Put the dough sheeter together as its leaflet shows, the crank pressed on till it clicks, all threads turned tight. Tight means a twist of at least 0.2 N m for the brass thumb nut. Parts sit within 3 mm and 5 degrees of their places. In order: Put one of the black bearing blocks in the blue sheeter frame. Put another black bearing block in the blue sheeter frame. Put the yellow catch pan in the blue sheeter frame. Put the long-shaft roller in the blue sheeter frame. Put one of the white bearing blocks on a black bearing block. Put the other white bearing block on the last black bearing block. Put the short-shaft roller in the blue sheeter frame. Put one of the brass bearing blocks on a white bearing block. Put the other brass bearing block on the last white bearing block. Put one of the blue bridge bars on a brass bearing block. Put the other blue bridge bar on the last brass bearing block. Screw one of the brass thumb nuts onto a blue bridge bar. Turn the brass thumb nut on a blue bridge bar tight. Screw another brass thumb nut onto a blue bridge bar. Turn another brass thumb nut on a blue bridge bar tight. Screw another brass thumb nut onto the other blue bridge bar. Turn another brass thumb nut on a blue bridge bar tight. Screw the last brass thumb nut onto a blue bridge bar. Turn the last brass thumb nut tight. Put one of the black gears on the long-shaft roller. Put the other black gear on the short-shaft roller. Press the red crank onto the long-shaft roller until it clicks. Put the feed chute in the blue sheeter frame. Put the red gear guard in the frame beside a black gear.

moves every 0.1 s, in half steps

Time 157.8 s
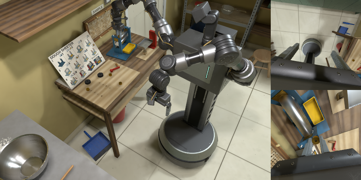C547 R452751641500600500566500425024e507654620 L518721419500600500425500566110e586637431

R502500499501612502500
R502500499501614502500
R502500499500612500500
R502500499500564500510
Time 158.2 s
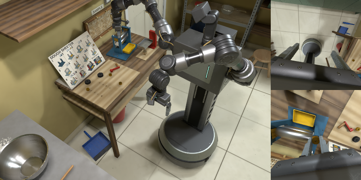C547 R452751641500600500491500400024e510660625 L518721420500600500425500566110e586637431

R502500499500478500509
R502500499500412500500
R500498500500388500500e490470476
R500500500500386500500
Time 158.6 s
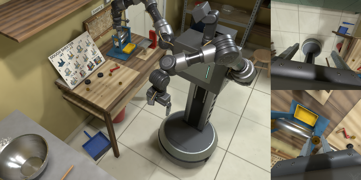C547 R452751641500600500533500406033e508657622 L518721419500600500425500566110e586637431

R500500500500388500500
R500500500500388500500
R500498500500386500500
R502498499500388500500
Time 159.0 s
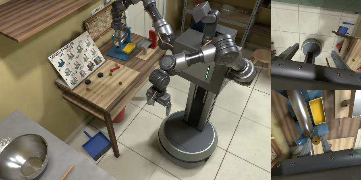C547 R452752642500600500592500460033e506652617 L518721420500600500425500566110e586637431

R502498499500388500500
R500500500500388500500
R500500500499388498500e478482469
R500500500499386498500
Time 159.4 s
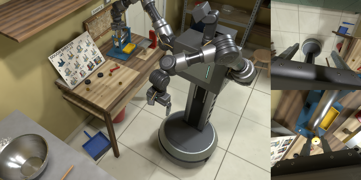C547 R452751641500600500592499540033e502648612 L518721420500600500425500566110e586637431

R500498500500386500500
R502498499498388501500
R503498501498388501500
R500500500500390500500
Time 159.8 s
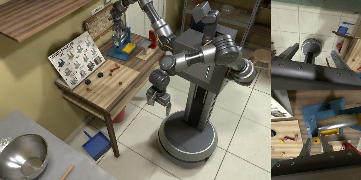C547 R452751641500600500533500594033e498645606 L518721419500600500425500566110e586637431

R500500500500388500500
R500500500500386500500
R500498500500388500500
R500498500500388500500
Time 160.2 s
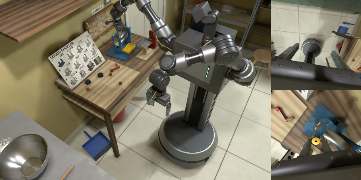C547 R452751641500600500454500589033e493644600 L518721419500600500425500566110e586637431

R500500500500386500500
R500500500500388500500
R500500500499388498500
R500500500499388498500
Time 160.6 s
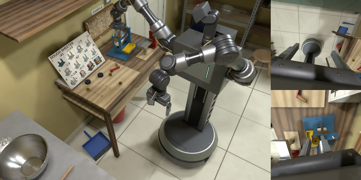C547 R452751641500600501403500526033e488645595 L518721419500600500425500566110e586637431

R500500500499388498500
R503500501500388500500
R502500499500386500500
R502498499500410500500e471516480
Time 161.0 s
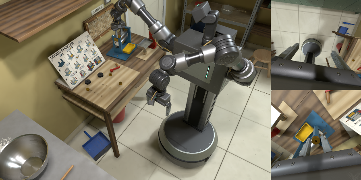C547 R452752641500600501416500446033e482647591 L518721420500600500425500566110e586637431

R500498500500458500500
R500500500499488498500
hold
hold
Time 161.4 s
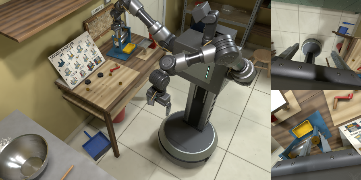C547 R452751641501600500428501431033e480649589 L518721419500600500425500566110e586637431

R500500500501548502483
R500500500501594502500
R502498499499614503500
R502498499498614501500
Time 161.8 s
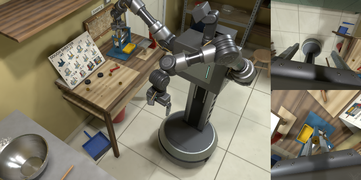C547 R452752642500600500403500478024e483647592 L518721419500600500425500566110e586637431

R500498500500614500500
R499498498500616500500
R499498498501616502500
R499498498501614502500
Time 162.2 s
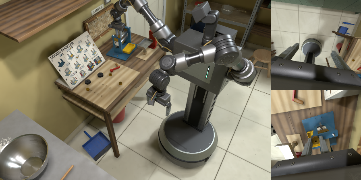C547 R452752642501600500419500558024e489645597 L518721420500600500425500566110e586637431

R500498500501612502500
R500498500501614502500
R500498500501614502500
R500498500501608502500
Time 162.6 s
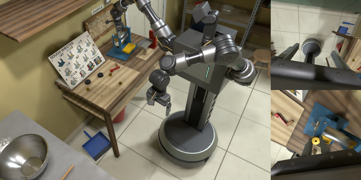C547 R452752641501600500488500599024e494645602 L518721419500600500425500566110e586637431

R500498500501582502500
R500498500501556502500
R500498500501542502500
R500498500501538502500
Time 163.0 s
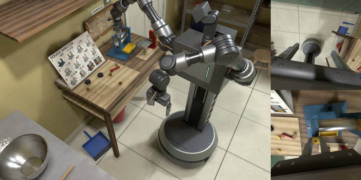C547 R452752641501600499535500594024e498645606 L518721419500600500425500566110e586637431

R500498500501536502500
R500498500501542502500
R500498500503568501500
R500498500503596501500
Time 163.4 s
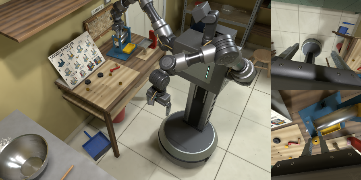C547 R452752641500600500566500575024e500646608 L518721419500600500425500566110e586637431

R500498500501610502500
R500498500500610500500
R500498500500588500500
R500498500500562500500e505506508
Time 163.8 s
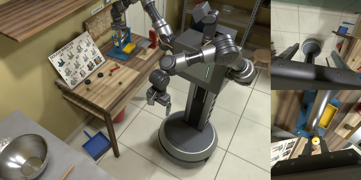C547 R452752641500600500599500511024e504649613 L518721420500600500425500566110e586637431

R500498500500546500500
R500498500500544500500
R500498500500544500500
R501498502501544502500
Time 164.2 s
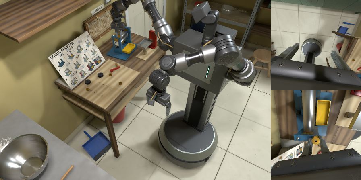C547 R452752641500600500597500477024e505650615 L518721419500600500425500566110e586637431

R501498502501544502500
R501498502500544500500
R500498500500544500500
R500498500500542500500
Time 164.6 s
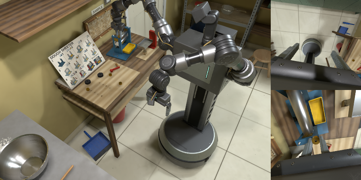C547 R452752641500600500585500448024e506652617 L518721419500600500425500566110e586637431

R500498500500532500500
R501498502500522500500
R501498502500516500500
R501498502500514500500
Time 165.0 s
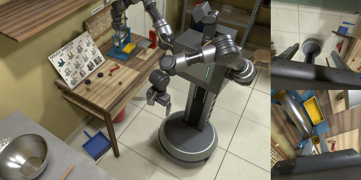C547 R452752641500600500574500433024e507653619 L518721419500600500425500566110e586637431

R500500500500496500500
hold
hold
hold
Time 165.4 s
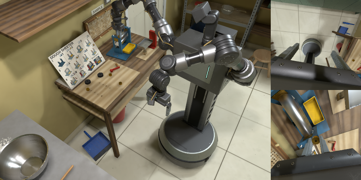C547 R452752641500600500575500433024e506653619 L518721419500600500425500566110e586637431

hold
R500500500500510500500
R500500500500524500500
R500500500500532500500
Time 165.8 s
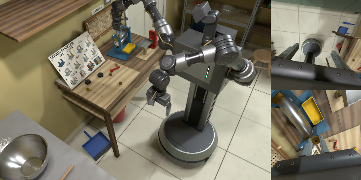C547 R452752641500600500567500426024e507653619 L518721419500600500425500566110e586637431

R500500500500530500500
R500500500500520500500
hold
hold
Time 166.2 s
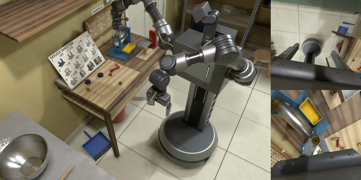C547 R452752641500600500559500419024e507654620 L518721419500600500425500566110e586637431

R500500500500502500512
hold
hold
hold
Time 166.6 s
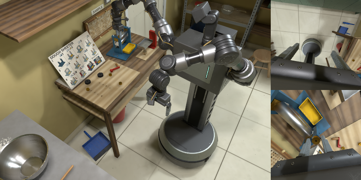C547 R452752641500600500559499419036e507654620 L518721420500600500425500566110e586637431

R502494499
R502472499
R500454493500496500500
R490466461500478500500
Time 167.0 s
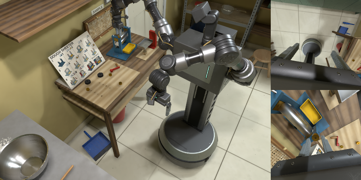C547 R452746640500600500561500420036e508651618 L518721420500600500425500566110e586637431

R479496426500456500506
R471530402500440500500
R471554393500434500500
R470564392500432500500
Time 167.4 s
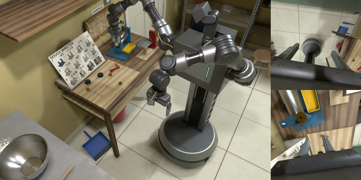C547 R446753620500600500588500453042e503650614 L518721419500600500425500566110e586637431

R470564392500434500500
R470562389500434500500
R472562388498432501500
R470562389498432501500e427536463
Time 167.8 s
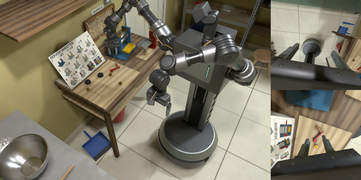C547 R440766596500600500600500501042e490656609 L518721419500600500425500566110e586637431

R468564390500434500500
R472560395500438500500
R473556401498440501500
R479542426498454501500
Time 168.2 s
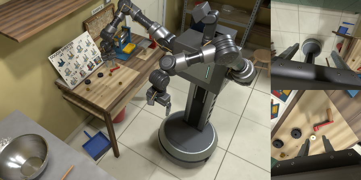C547 R434779575500600500590500544042e475665601 L518721419500600500425500566110e586637431

R486530447498468501500
R495514473498484501500
R499504491500494500500
hold
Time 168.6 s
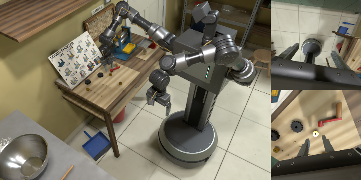C547 R433782570501600500584499554042e470670598 L518721420500600500425500566110e586637431

hold
hold
R500518500
R500538500500498500500
R500550500500496500500
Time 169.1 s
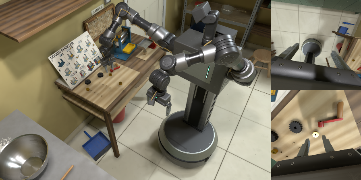C547 R433785570501600500584499554042e469673598 L518721419500600500425500566110e586637431

R498550501498496501500
R500548500
R500540500501498502500
R502524499
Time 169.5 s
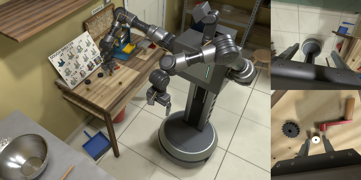C547 R432795570500600500583500556042e466681598 L518721420500600500425500566110e586637431

hold
hold
R500498500500500500460
R500498500500500500460
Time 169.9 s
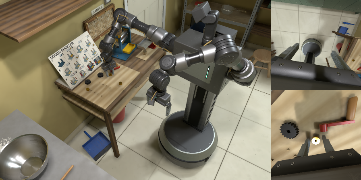C547 R432796570500600500583500556037e466682598 L518721419500600500425500566110e586637431

R500500500500500500460
R500500500500500500471
hold
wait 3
R500474500
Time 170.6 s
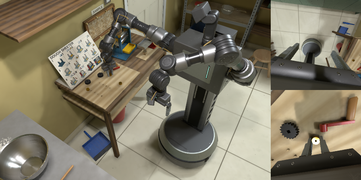C547 R432796570500600500583500556024e466682598 L518721419500600500425500566110e586637431

R501448502500498500500e515448493
R502428511500492500500e523434495
R504422526500482500500e532428499
R505424553500464500500e542426507
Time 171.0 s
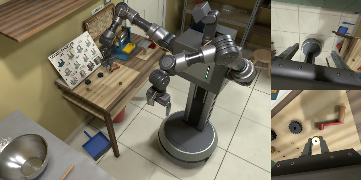C547 R432783573499600500579500562024e471670598 L518721419500600500425500566110e586637431

R507434578500450500500e546432509
R508442592499440498500
R509446596500436500500
R509448596500436500500
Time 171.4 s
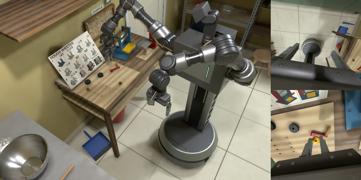C547 R434771591500600499548501588024e480657600 L518721420500600500425500566110e586637431

R510448598502436499500
R508448599502436499500
R508448599500434500500
R509448596500434500500
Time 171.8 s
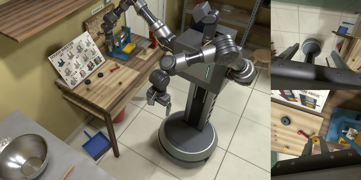C547 R436760611500600499503501600024e487650601 L518721419500600500425500566110e586637431

R510448598502434499500
R509448596502436499500
R509448596500436500500
R508450595500436500500
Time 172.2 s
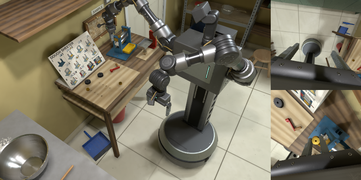C547 R437749632500600500456500590024e490647600 L518721419500600500425500566110e586637431

R508454587501440502500
R507462571501452502500
R505474549500468500500
R503486524502482499500
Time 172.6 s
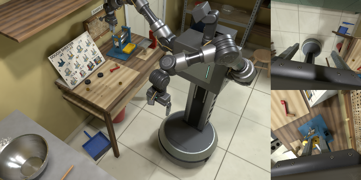C547 R439741647500600500428500569024e490648602 L518721420500600500425500566110e586637431

R500496507
hold
hold
hold
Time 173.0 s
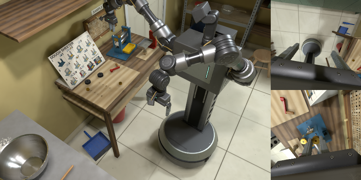C547 R438740648500600500426500567024e490649602 L518721419500600500425500566110e586637431

R503516501
R503532501
R502536499497500499500
R500528500
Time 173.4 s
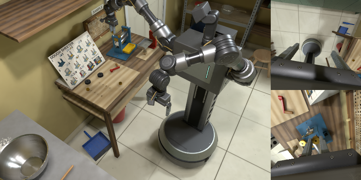C547 R439746648500600500426500567024e489651604 L518721419500600500425500566110e586637431

R500516500500500500500
hold
hold
hold
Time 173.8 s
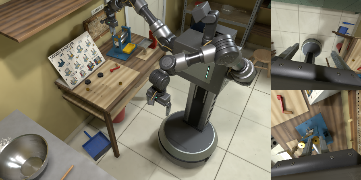C547 R439748648500600500426500567024e488652604 L518721419500600500425500566110e586637431

hold
R500502500
R500504500
R500508500
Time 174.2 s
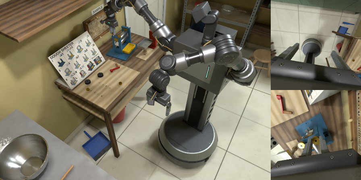C547 R439748648500600500426500567024e488652604 L518721420500600500425500566110e586637431

R500508500
R500508500
R502508499
R502506499
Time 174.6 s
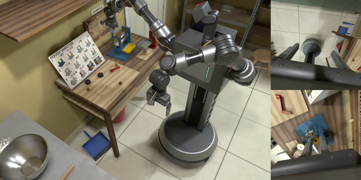C547 R439750648501600500426501567024e487653605 L518721420500600500425500566110e586637431

hold
R500502500
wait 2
R500502500500546500500
R500502500500590500500
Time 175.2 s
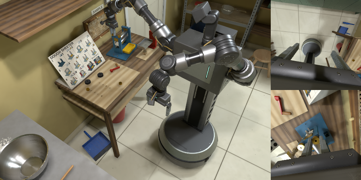C547 R439750648500600500435501576024e488654605 L518721419500600500425500566110e586637431

R500502500500610500500
R500502500501614502500
R500502500501614502500
R500502500500616500500
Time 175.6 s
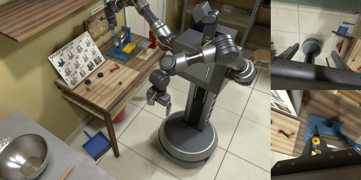C547 R439750648500600500510500600024e491655610 L518721419500600500425500566110e586637431

R500502500500614500500
R500502500500614500500
R500502500500614500500
R502502499500616500500
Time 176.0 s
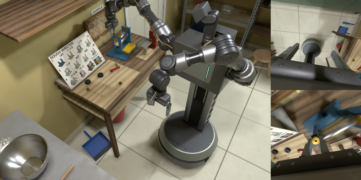C547 R439750648500600500579500561024e493659614 L518721419500600500425500566110e586637431

R502502499500616500500
R502502499500614500500
R502502499500614500500
R502502499500614500500
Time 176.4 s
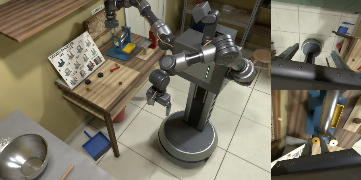C547 R439750648500600500598500483024e495664619 L518721419500600500425500566110e586637431

R502502499500614500500
R502502499500614500500
R502502499500614500500e498518508
R502502499500614500500e499506503
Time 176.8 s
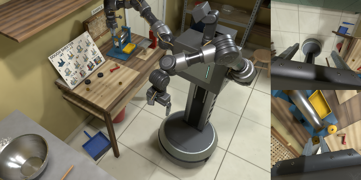C547 R439750648500600500554500416024e495669622 L518721420500600500425500566110e586637431

R502502499500614500500e500500500
R502502499500614500500e500498500
R502502499500614500500e498502501
R502504499500600500510e498502501
